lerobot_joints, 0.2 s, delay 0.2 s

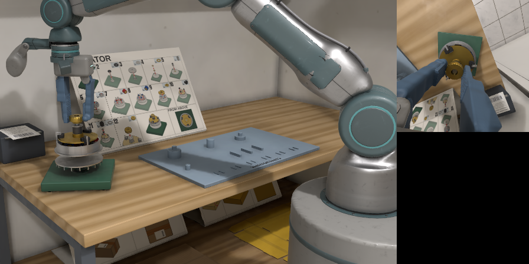R joints -30 44 62 1 74 77, 622 347 161, -1 1 -100, 74 68 0, 34. Torso joints 107. Base. Camera -422 889 460, 71 -65 -28, -68 -74 1
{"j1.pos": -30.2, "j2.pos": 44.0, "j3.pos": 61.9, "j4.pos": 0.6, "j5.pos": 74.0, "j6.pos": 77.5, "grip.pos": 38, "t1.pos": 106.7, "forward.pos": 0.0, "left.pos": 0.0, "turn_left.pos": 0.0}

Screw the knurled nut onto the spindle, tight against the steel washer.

{"j1.pos": -29.1, "j2.pos": 43.5, "j3.pos": 63.1, "j4.pos": 0.1, "j5.pos": 73.6, "j6.pos": 132.3, "grip.pos": 27, "t1.pos": 106.7, "forward.pos": 0.0, "left.pos": -0.2, "turn_left.pos": 0.0}
